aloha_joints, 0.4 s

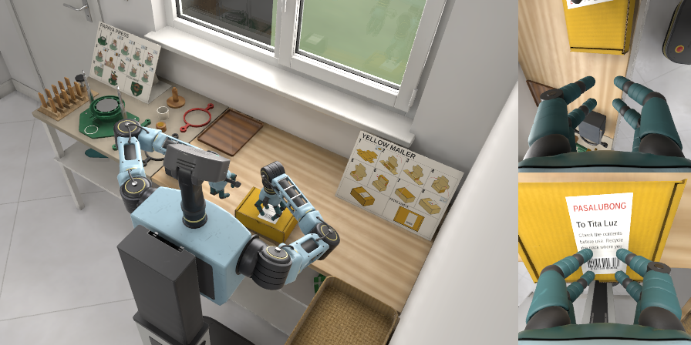R joints 60 16 -70 89 -119 99 -26, 459 -19 98, 0 0 -100, 4 -100 0, 30, tips 19 -23 131, 19 23 131, -19 23 131, -19 -23 131. L joints 93 55 -98 137 -115 83 -93, 407 150 182, 38 1 -93, -93 -3 -38, 24, tips 19 20 131, 19 -20 131, -19 -20 131, -19 20 131. Torso joints 681. Base. Camera -536 -534 1492, 60 34 -72, 52 -85 3
[1.629, 0.953, -1.712, 2.389, -2.007, 1.447, -1.629, 0.22, 0.019, 0.020, 0.131, 0.019, -0.020, 0.131, -0.019, -0.020, 0.131, -0.019, 0.020, 0.131, 1.051, 0.277, -1.222, 1.561, -2.086, 1.735, -0.456, 0.27, 0.019, -0.023, 0.131, 0.019, 0.023, 0.131, -0.019, 0.023, 0.131, -0.019, -0.023, 0.131, 0.681, 0.000, 0.000, 0.000]

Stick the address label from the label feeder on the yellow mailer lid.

[1.651, 1.060, -1.686, 2.364, -1.885, 1.443, -1.776, 0.22, 0.019, 0.020, 0.131, 0.019, -0.020, 0.131, -0.019, -0.020, 0.131, -0.019, 0.021, 0.131, 1.041, 0.278, -1.232, 1.554, -2.094, 1.719, -0.458, 0.27, 0.019, -0.024, 0.132, 0.019, 0.023, 0.131, -0.019, 0.023, 0.131, -0.019, -0.024, 0.132, 0.681, 0.000, 0.000, 0.000]
